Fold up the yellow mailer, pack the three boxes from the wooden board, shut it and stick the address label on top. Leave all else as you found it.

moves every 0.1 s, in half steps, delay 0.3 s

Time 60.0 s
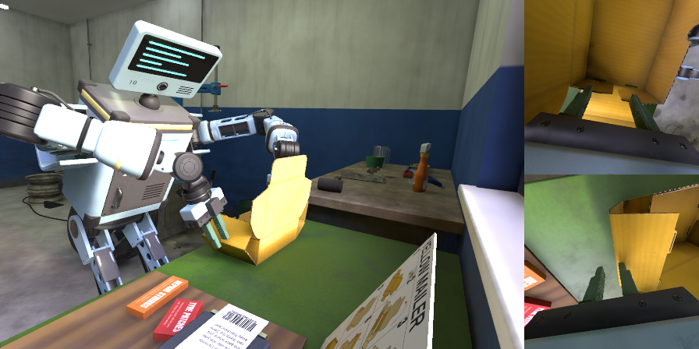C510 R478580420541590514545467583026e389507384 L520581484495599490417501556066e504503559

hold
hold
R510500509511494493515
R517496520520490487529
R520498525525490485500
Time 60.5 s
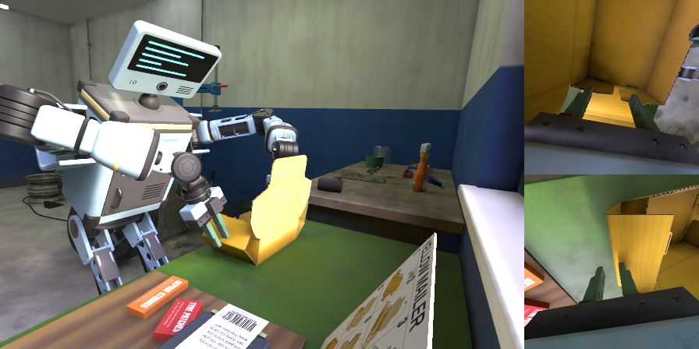C510 R478580420541590515545466583026e389507384 L520581483496599490417503556066e504503559

R522500525526492483510 L496538505503500505497
R524504526524492484500
R525504528514496488496e510518503 L494536505503500503494
R529502529490502497500
R531498530467508505500 L496532505
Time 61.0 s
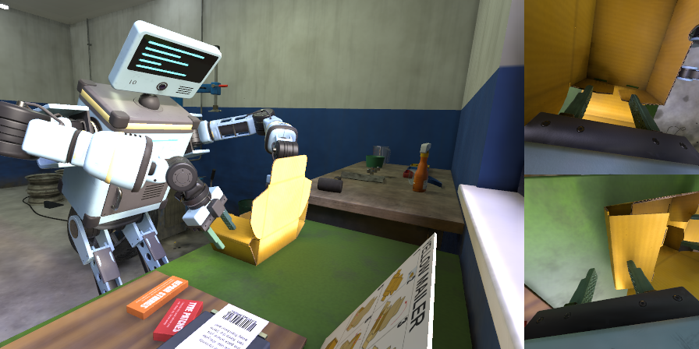C510 R482579425549581533534448578053e386515382 L520581483496599489417503556064e504503559

R531500528454514507500
R530504524450518508510 L496532507
R529512515448522507500
R527518508448524505500
R522516502453522505500
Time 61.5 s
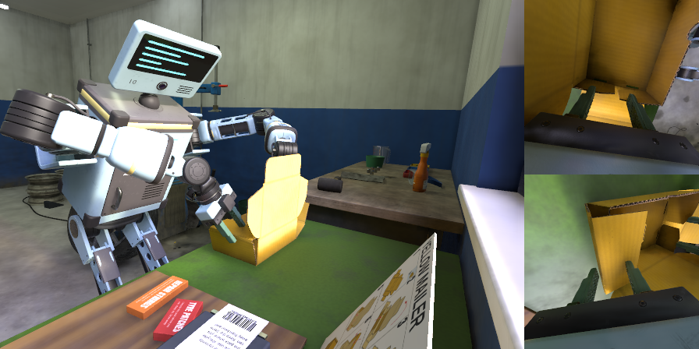C510 R488579433552583520536458584049e397507388 L520582483497599489417503556057e504503559

R515514498462520503493
R506524493477512501500
R500538492492504500477
R495544488
R493542489502500501490
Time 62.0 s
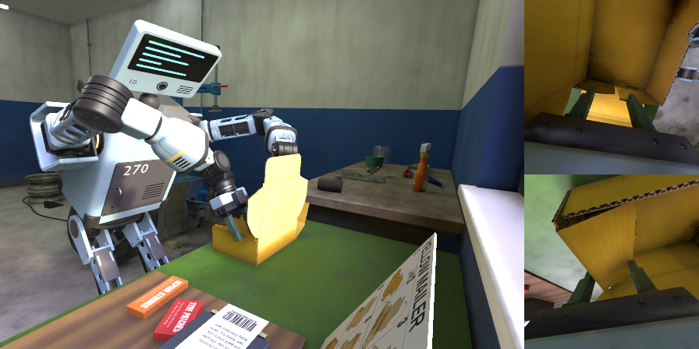C510 R494582435547584473554497584058e417499407 L520582483497599489417503556057e504503560

R492526485499500502487
R492506483500500500486
R494498486
R497498491499500502494
hold
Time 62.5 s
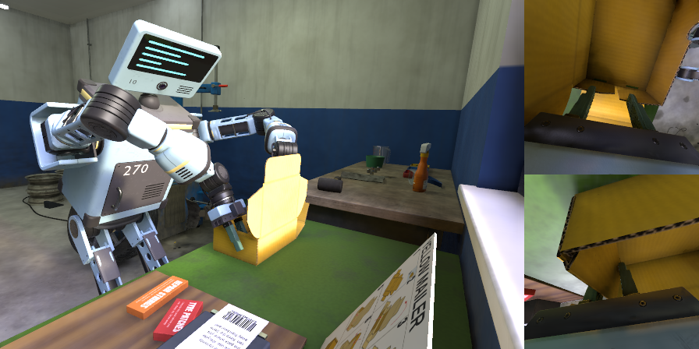C510 R493590433546583469555500583025e419503408 L520582483497599489417503556057e504503560

R498500491499502502492
hold
R500500494499500502494
R500498494
R501496496500500500495
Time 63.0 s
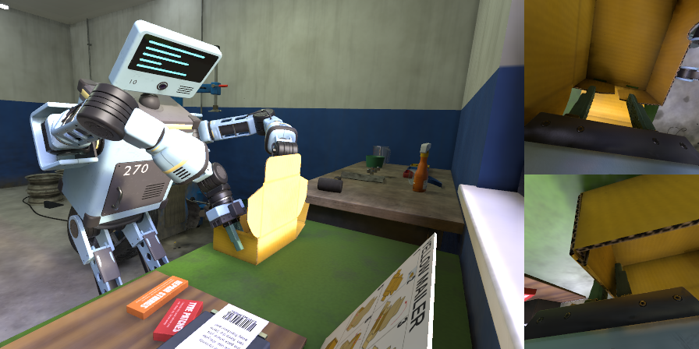C510 R492589432547583469555500583013e418503406 L520582484496599489417503556057e504503560

R501496496500502500495
R501496496500500500495 L494532505
hold
R501498496502500501500
hold
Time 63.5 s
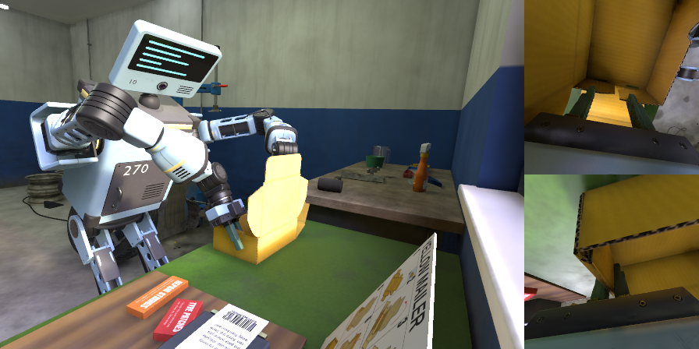C510 R492589431546583469555501583010e417503406 L520582484497599489417503556056e504503560

hold
hold
R503498497502500499508
R503502497
R501510496
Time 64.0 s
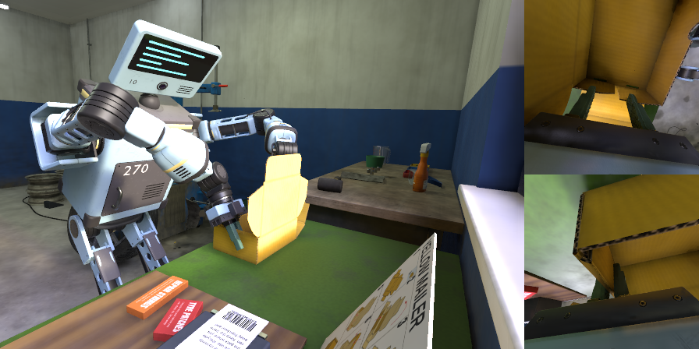C510 R491589431546583468555502583009e418503407 L520582484497599489417503556056e504503560

R501520496502500501508
R503526497
R501536498499500502500
R501540498 L496532505505500506500
R501534498
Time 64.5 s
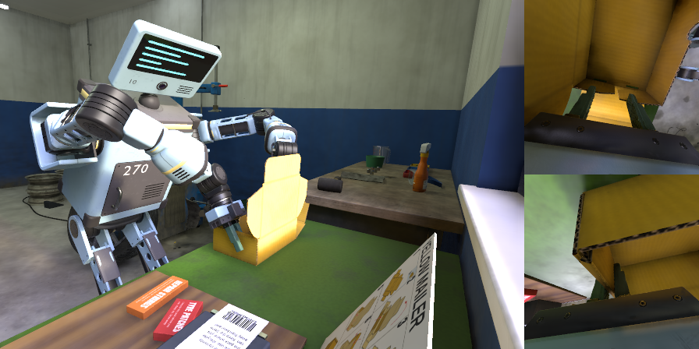C510 R491590431547583469555500583010e417504406 L520582483497599489417503556056e504503559

R502530499
R502530499
R502532499
R502532499
R502534499
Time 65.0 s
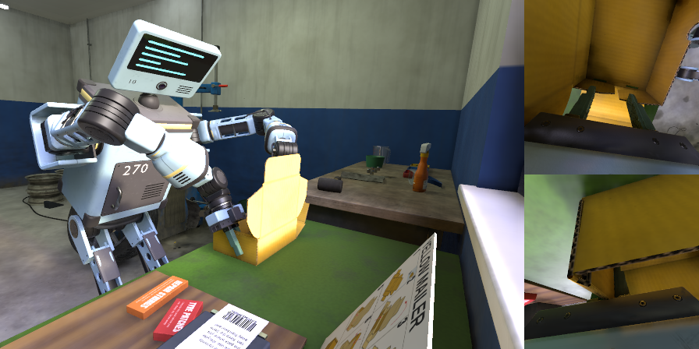C510 R491593431546583469556501583010e418506406 L520582483496599489417503556057e504503559

hold
hold
R503522497 L496494505503500503506
R505514497 L496456505503502503500e494474505
R503512497 L500424500502512499500e490460505
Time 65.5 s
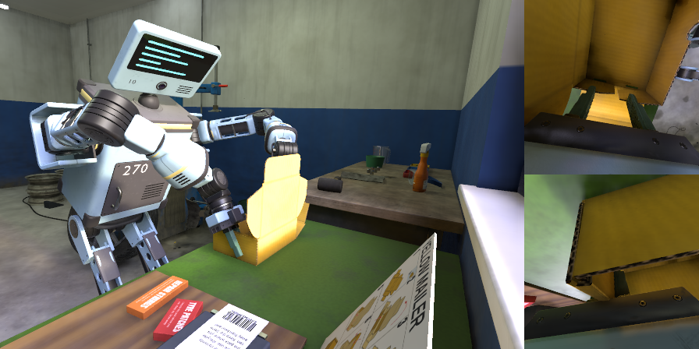C510 R491594431545584470556500583010e418506406 L520582483496599489417503556057e504503559

L502418501502524494490e490462505
L507436506503540490500e491470508
L514456515503552489481e494480513
L522474525504558487500e498492520
L526488531505560485491e500498529
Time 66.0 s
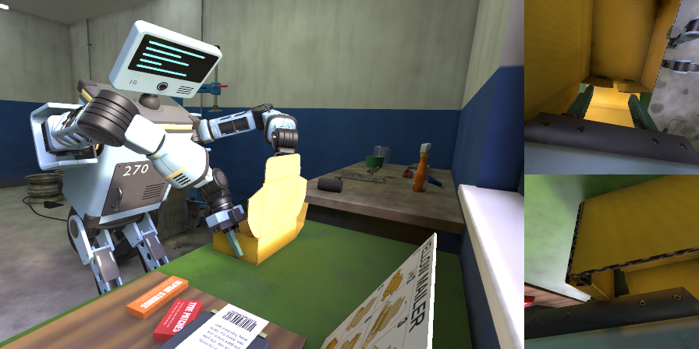C510 R491594431545584470555500584010e418506406 L519569484497600491423503563062e502496561

L529502536505558485500e500502534
L529508536502558486490e502508534
L529512536502558486500e500508542
L529512536505558485491
L529512536505558485500
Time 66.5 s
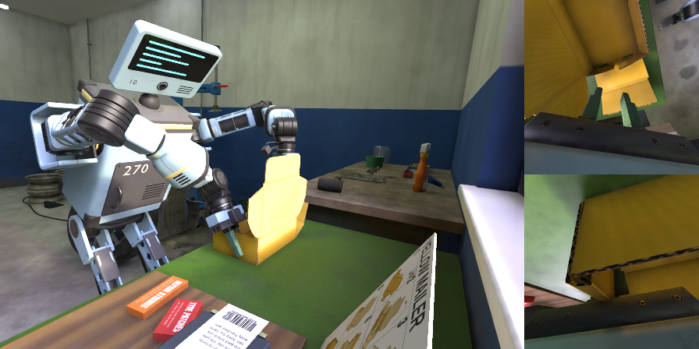C510 R491594431545584470555500584010e418506406 L525562491506600494466508594034e502494567

L529512536504560487493
L529512536502560486500
L527512535503556484495
L522510530503546489500
L517508520502534492500e495504524
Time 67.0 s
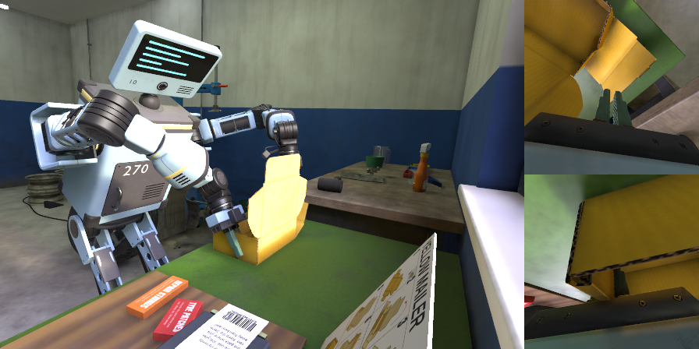C510 R491594431545584470555500584010e418506406 L532564501516598491521506598005e502497579

L510504507501518496500
hold
L502502501
hold
hold
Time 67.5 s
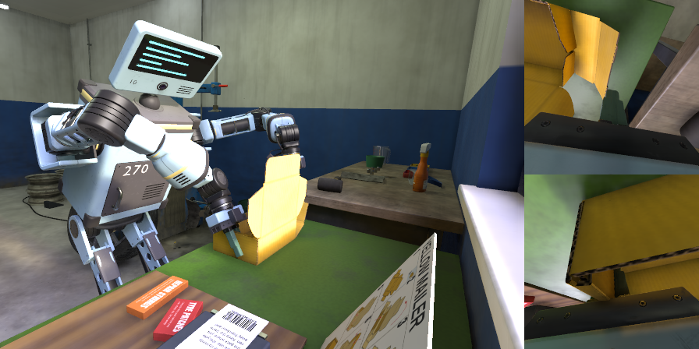C510 R491594431545584470555500584010e418506406 L537566508521597485555501583000e501499587

hold
L501502498
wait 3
L501532504495500503500
L503564509492502506500
L504578514490502505500
L505572510490502505500
L498566501489502507500
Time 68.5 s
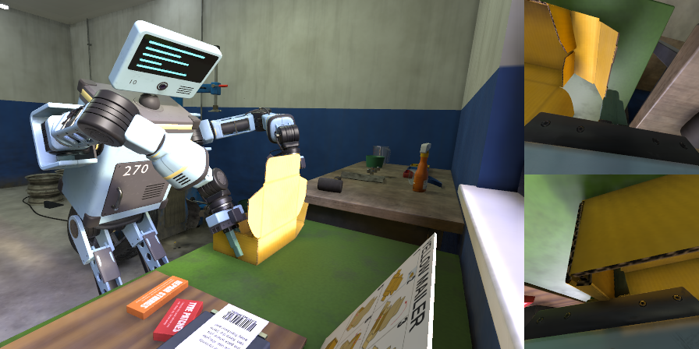C510 R491594431545584470555500584010e418506406 L537568508520597484555502583000e501501588

L491554489489502507510e504524501
L481526471488502507509e502508494
L475496459488504507508
L472484454487504509500
L473482452485504510522
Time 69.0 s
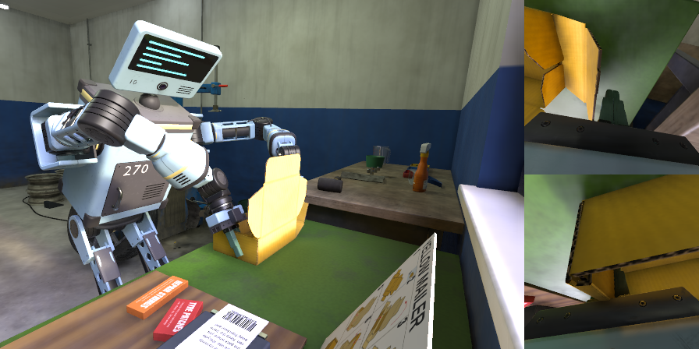C510 R491594431545584470555500584010e418506406 L536587510514596475556513582006e502510591

L473482457476508516500
L472480460468512522526
R503512497 L478490462463512525500
L480496463462512524504
L481502465470508518500
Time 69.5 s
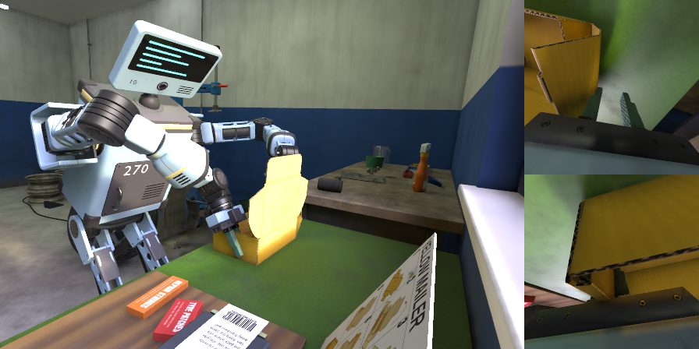C510 R491594431545584470555500584010e418506406 L529583498504592460558530576034e502512590

L481502465483504509497
L482500463500498492500e507480477
L484496462516492474500
L482498455524488461504
L479504450528484456512
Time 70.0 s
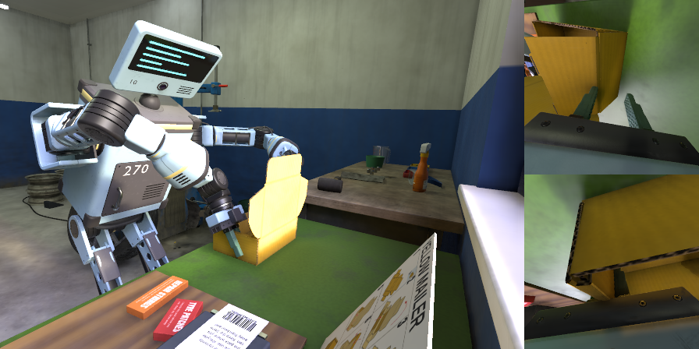C510 R491594431545584470555500584010e418506406 L523582489485577438556559559049e502521592

L491518462530480455500
L501520475528476454500
L508518486523476459500
L511516491517480465493
L511524499511488478500
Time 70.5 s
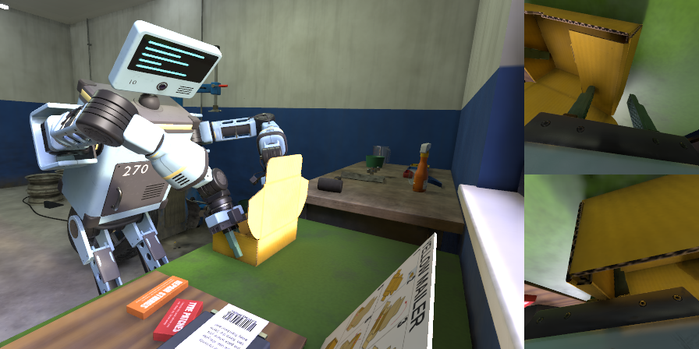C510 R491594430545584470555501583010e418506406 L519582479519587455562525574059e504505575

L509538505505496491481
L511542512
L512538514500500500484
L512520516
L510504515500500500490e504512522
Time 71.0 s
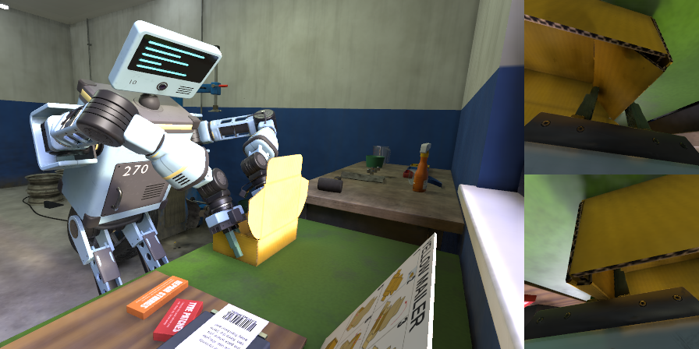C510 R491594430545584469555501583010e418506406 L521588477545584471554500584038e505504560

L511498514500498500492
L508498507500498500492
L507496504
hold
hold
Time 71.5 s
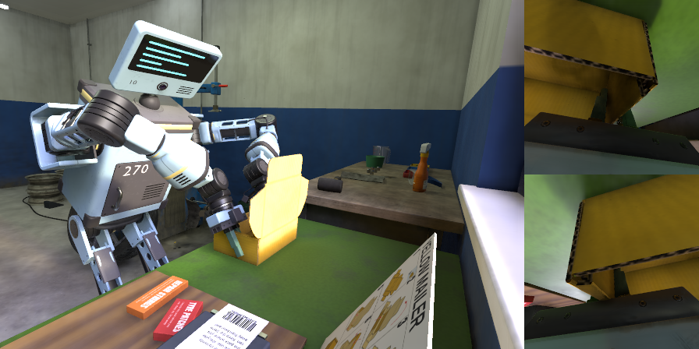C510 R492594431545584470555500584010e418506406 L523592481545584470554501584017e505509564

L504498501500500500494
L504496501
L502494499500500500495
L502494499500500500495
L502494499500500500495
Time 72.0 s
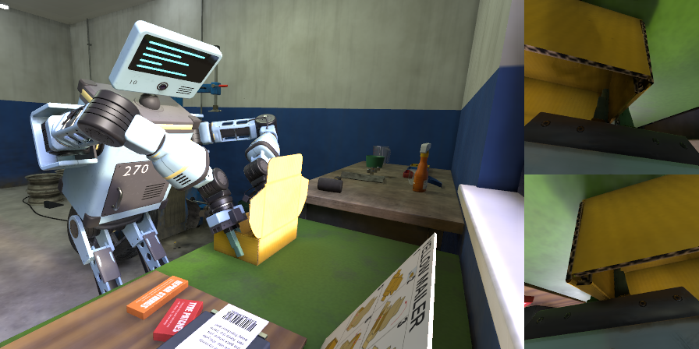C510 R492594431545584470555500584010e418506406 L523592481545584470554501584011e505508564

hold
hold
hold
hold
L502500501498500501508
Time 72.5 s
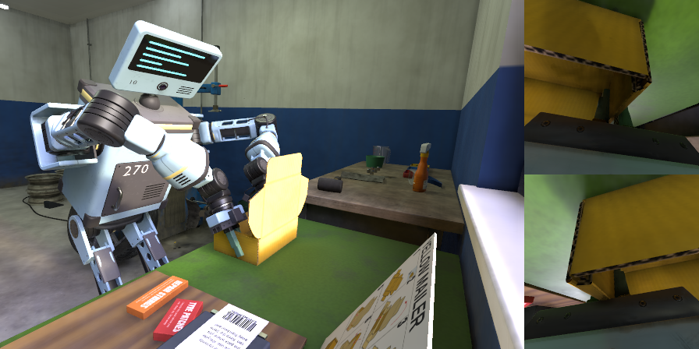C510 R492594431545584470555500583010e418506406 L523591481546584472554499584009e505508564

L502506501
L502514501
L502522501
L500528500500498500500
L500538500
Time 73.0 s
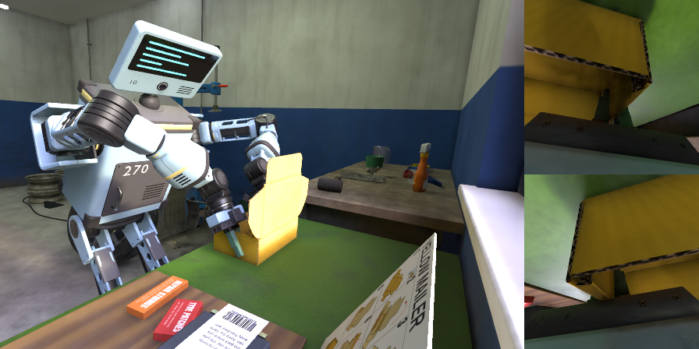C510 R492594431545584470555500583010e418506406 L523591481546584471554499584009e505508564

L500540500501500502508
L500534500
L500532500
L500532500
L500534500
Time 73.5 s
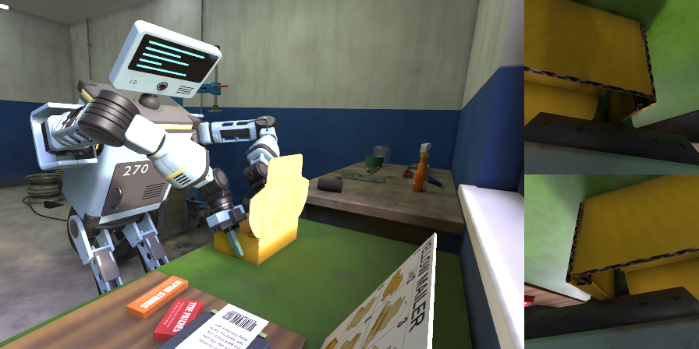C510 R492594431545584470555500583010e418506406 L524594481546584471554500584010e506510564

L500534500
hold
L501534498
hold
hold
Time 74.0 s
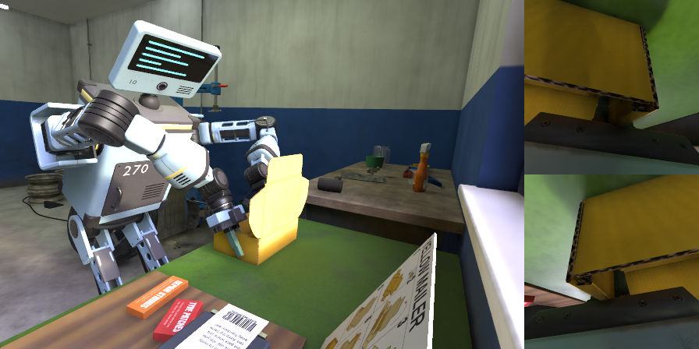C510 R492594431545584470555500583010e418506406 L523595481545585471554500584010e506511563

R502502499500500500500 L502502499500500500500
hold
R503502497
L500504500
hold
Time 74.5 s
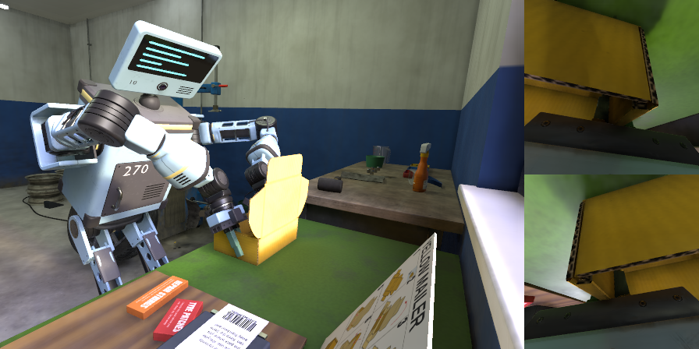C510 R492594431545584470555500583010e418506406 L523595481544585472554500584010e506511563

R500500500500500500500 L500500500500500500500
hold
hold
hold
R500502500500500500510 L500502500500500500510
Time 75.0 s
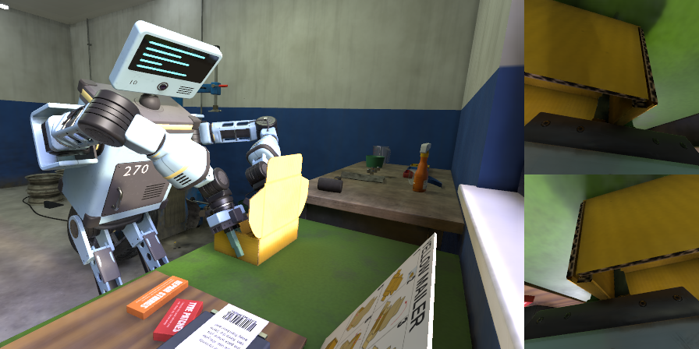C510 R492593431544584470555500583010e418506406 L524595481543585472554500584010e506511563

R500502500500500500508 L500502500500500500508
hold
hold
hold
R500512500 L500516500
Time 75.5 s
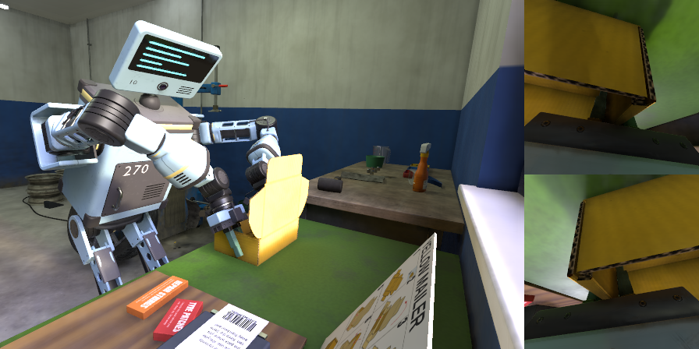C510 R492593431544584470555500583018e418506406 L524595481543585471554500584018e506510563

R498524499497500497500 L499532502499498496500
R498532499 L499538502
R498538499 L499538504499500498500
R496538499 L499538504499500498500
R496536499497500497500
R499536498
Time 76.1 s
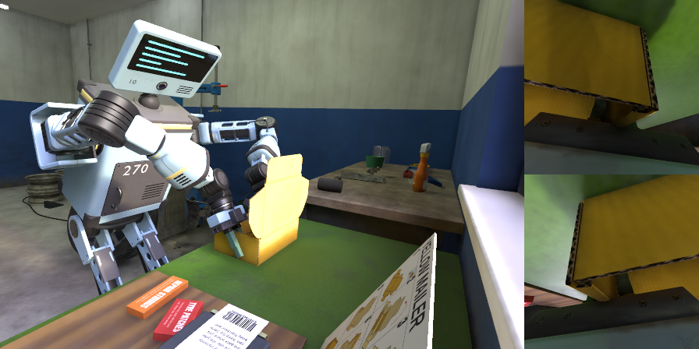C510 R492594431545584470555500583018e418507406 L524595481544585471554501584018e506511563

hold
hold
R499510496493500496491 L501512502498500493491
R500490494 L502490501
R506484481492500491500 L508484486
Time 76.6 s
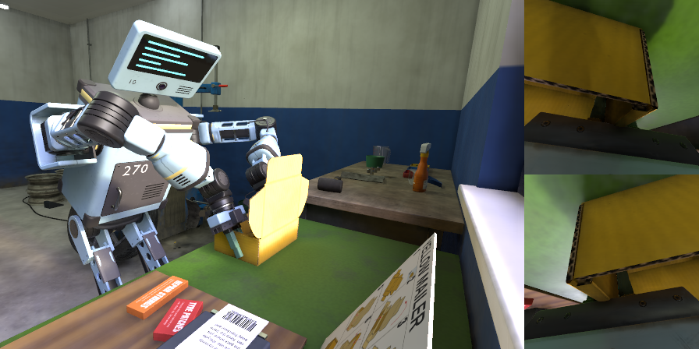C510 R492594431544585472555499583018e418507406 L523596481543586471554501584018e506511563

R513484462494500492497 L515486465497498491497
R515494442 L517494444
R522498427e479512473 L523498430
R523500421e474524467 L525500422e490506430
R522500421 L523502421e486510427
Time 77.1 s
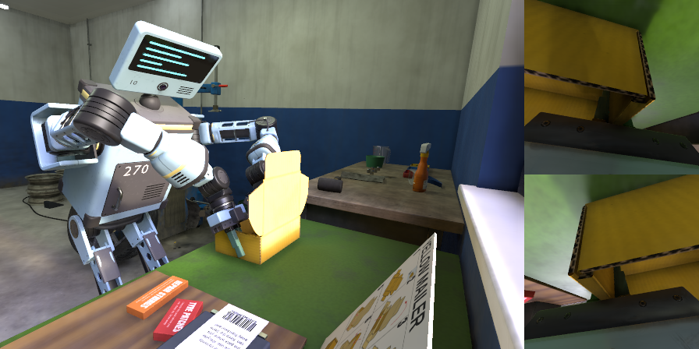C510 R493592426545584470555501584010e417506405 L525594476545585471554500584010e506511561

R522498421 L523498421e482510426
R521502423 L523502423
R523500421 L523500423
R523500421 L523500421
R522500421 L523500421
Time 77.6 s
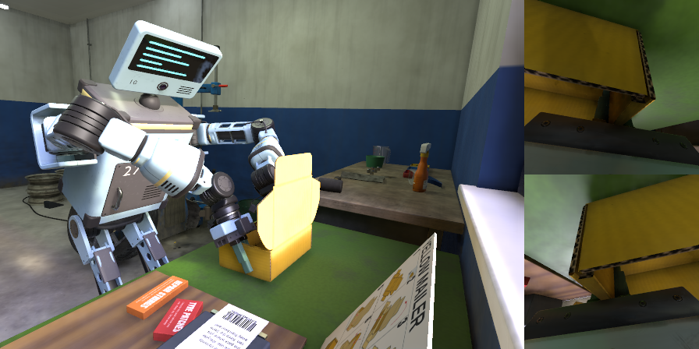C510 R499592405546584469555501584010e411510398 L531593455545584471554500584009e503513542

R520500425 L522502425
R515508442499502498500 L517510443
R511514464499502498521 L513516464500500500521
R505510485 L506512485
R502510492
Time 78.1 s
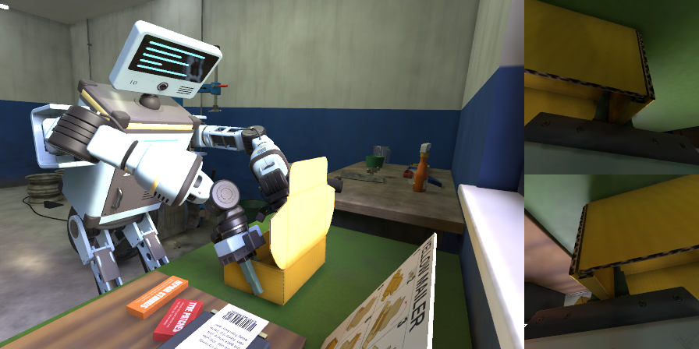C510 R505592384546584470555501584009e410515396 L537594435545584471554500584009e495521523

hold
hold
hold
R494462505 L493462502
R485420510500500500503 L483420509501500498503
R463406525501500502500 L462404524500500500500
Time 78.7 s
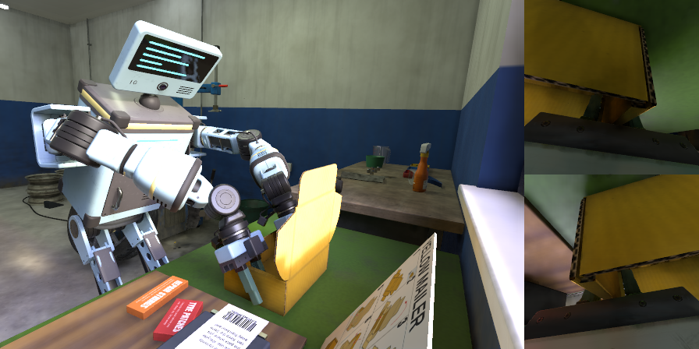C510 R506593381546583469555500583031e410517396 L538595432545584471554500584030e491525517

R438426540504498507500 L438424540504500507505
R424450551509498513500e451440481 L423450550508500515500
R414472556513500520504 L413472555513500520500
R409482559516500524500 L409482560516500524500
R407480560516498524500e474486488 L407480560515500525504e505462533
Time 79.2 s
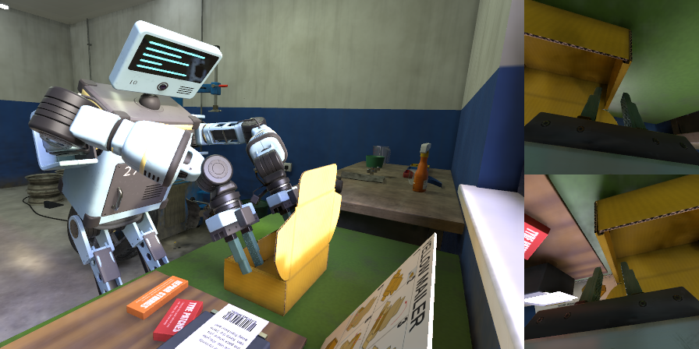C510 R498576386544585470555501584034e402505392 L530578437544585472554500584035e495511525

R407480560515498525500e460474488 L405480559515500525500
R409480559514500523503e461472490 L409480559516500524500
R425484549513500519500e469480493 L425484549513500519500
R445492536510500515500e480488496 L445490536510500515500
R471496519505500510500 L471496519
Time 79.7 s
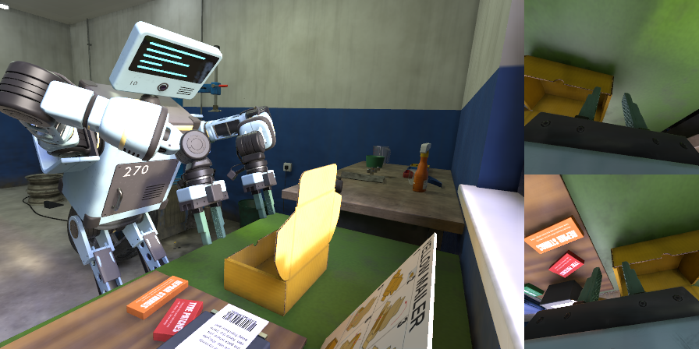C510 R474570402527595482554501584038e390496388 L506572452526595483554501584039e498500536

L492498506
hold
hold
hold
hold
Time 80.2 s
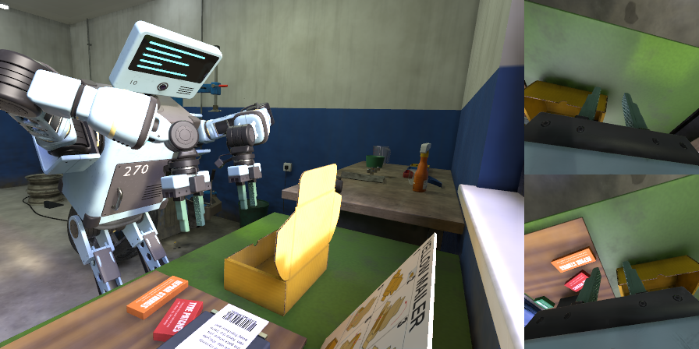C510 R462567409517598489554500584041e385492387 L494569460516598489554500584039e498497539

R498500501 L498500499
hold
hold
hold
B501498500
B505494500
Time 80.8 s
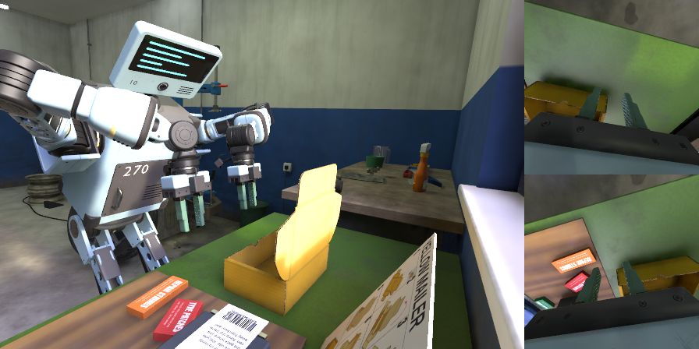C510 R462567410517598489554501584041e385492387 L494569460515598490554500584039e498497539

B511488499
B516482499
B521477499
B525472499
B529468499
B531466499
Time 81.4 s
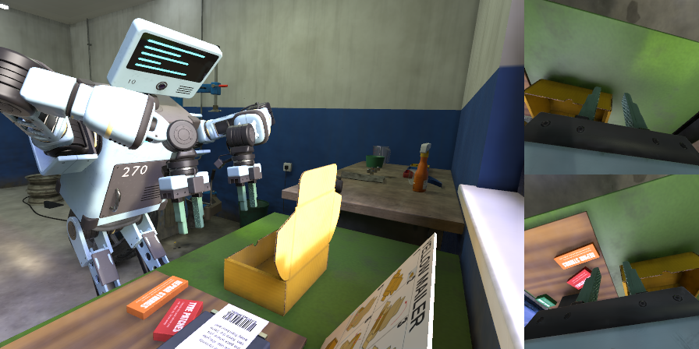C510 R463567404517598489554501584041e386492381 L495569454515598489554501584039e499497533

B531465499
B531465499
B531466499
B529468499
B526471499
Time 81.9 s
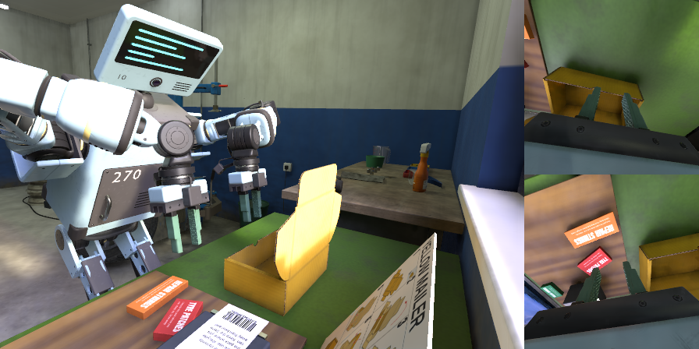C510 R466567380517598489554501584041e389492358 L498569430515598490554500584039e503497510

B522475499
B517480499
B512486499
B507493500
hold
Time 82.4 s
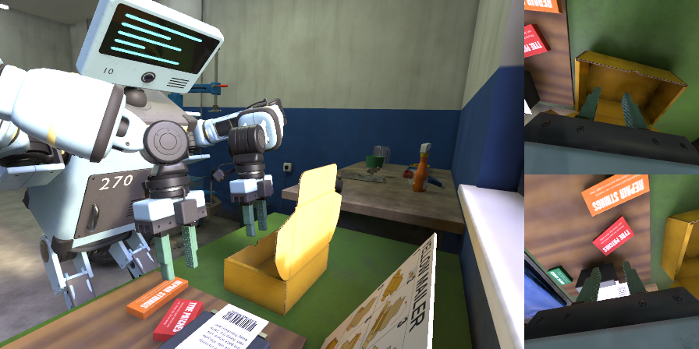C510 R469568358516598489555500584041e392492336 L502569408515598490555500584039e507497487

hold
hold
hold
hold
hold
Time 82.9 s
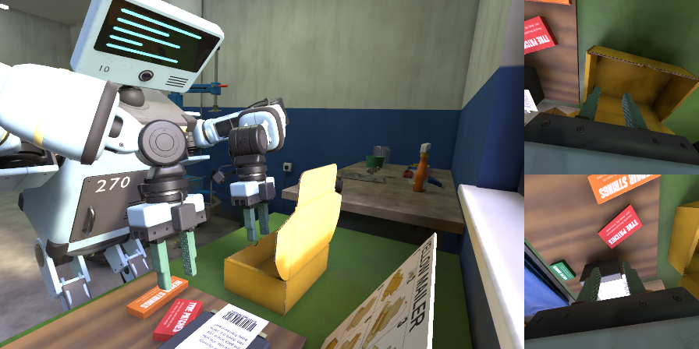C510 R470567353516598489555501584041e393492331 L503569403515598490555500584039e508497482

hold
R496504513504520501500 L504494520
R491508522507540504510 L512488545
R493508525507550504500 L520480573
R496504520507554504519 L523476590
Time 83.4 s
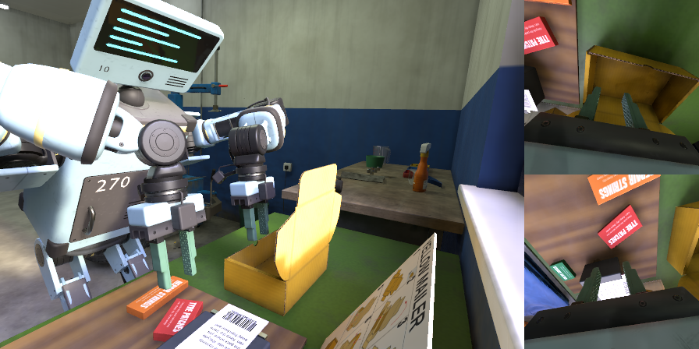C510 R470567353517598489555501584041e393492331 L502569403515598489555500584039e508497482

R495504517509554505500e514492510 L525474597e510484599
R493506517511554503511e512492510 L525474597e505488604
R494506515510556503500 L525472599e498494604
R495504515509556505510 L525472599e493500602
R495504517509554505500 L525474599502498501500e486502602
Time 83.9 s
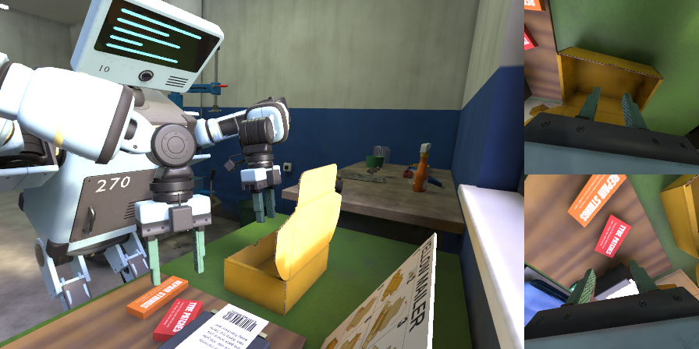C510 R468569358508599490585498552062e397491333 L507564422515598489555501584039e511494502

R495506515509552505500 L525474599
R497504511508544502500 L525474597501500502500
R495504509506532502500 L524474595503500503500
R496502505504516501500 L520478579
L514484556e483524551
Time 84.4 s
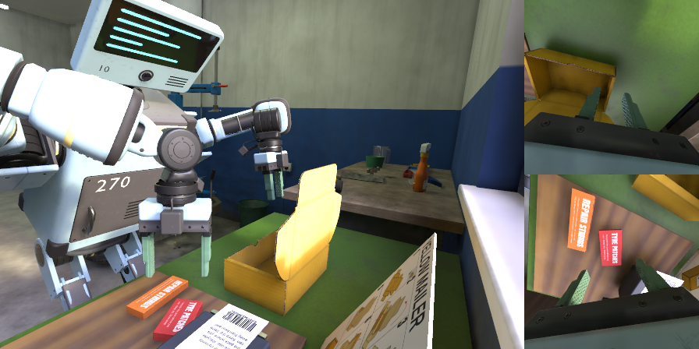C510 R467570363502600497600498503083e400490335 L514556449515598489554501584039e509495531

L508492528e493518523
R500500500500500500500 L503500509
hold
hold
hold
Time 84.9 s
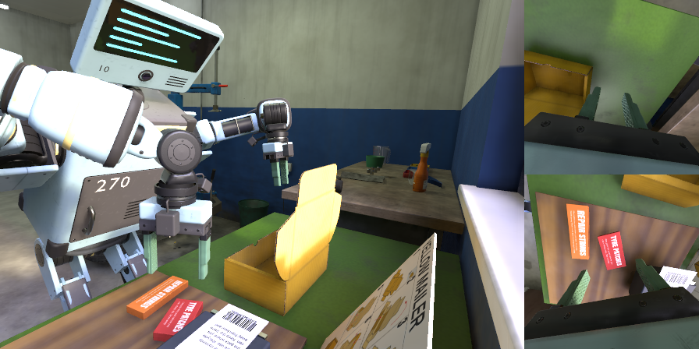C510 R466571364501600500599499488083e400491335 L518551467514599490554501584039e503501548

hold
hold
L500498500
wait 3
R504536501
R505574504500500500497
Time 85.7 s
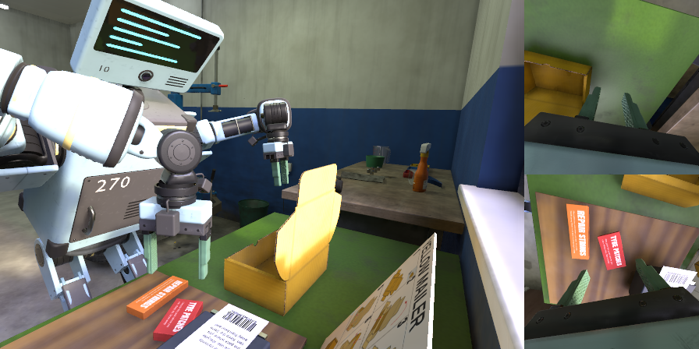C510 R466571364501600500599499488083e400491335 L518551467514599491554500584039e503501548

R503592503e529542500 L502502501
R503586503e528534504
R499570502e522534502
R500548500e508536494
R500526500e502524494
